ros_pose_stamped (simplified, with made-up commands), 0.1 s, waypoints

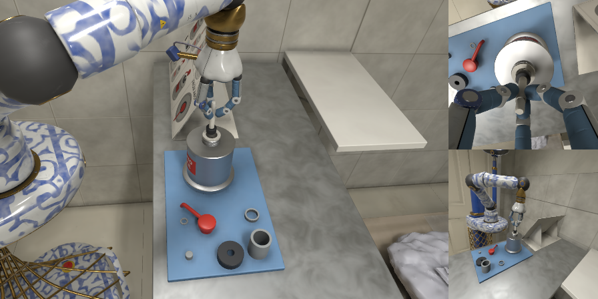R 495 -151 215, -4 -3 -100, 93 37 -5, 7, tips 0 -14 145, 9 5 144, -8 5 144. Base. Camera 202 -632 644, 41 59 -69, 86 -49 9
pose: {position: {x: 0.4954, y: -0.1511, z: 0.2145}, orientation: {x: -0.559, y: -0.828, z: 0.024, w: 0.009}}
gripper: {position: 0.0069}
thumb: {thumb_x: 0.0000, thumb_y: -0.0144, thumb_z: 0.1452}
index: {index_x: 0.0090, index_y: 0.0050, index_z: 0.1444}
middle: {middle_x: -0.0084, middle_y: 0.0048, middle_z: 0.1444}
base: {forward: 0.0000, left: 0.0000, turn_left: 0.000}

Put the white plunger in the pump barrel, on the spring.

pose: {position: {x: 0.4952, y: -0.1529, z: 0.2123}, orientation: {x: -0.559, y: -0.828, z: 0.025, w: 0.008}}
gripper: {position: 0.0005}
thumb: {thumb_x: 0.0000, thumb_y: -0.0077, thumb_z: 0.1418}
index: {index_x: 0.0005, index_y: 0.0001, index_z: 0.1393}
middle: {middle_x: -0.0004, middle_y: -0.0012, middle_z: 0.1394}
base: {forward: -0.0003, left: -0.0003, turn_left: 0.001}
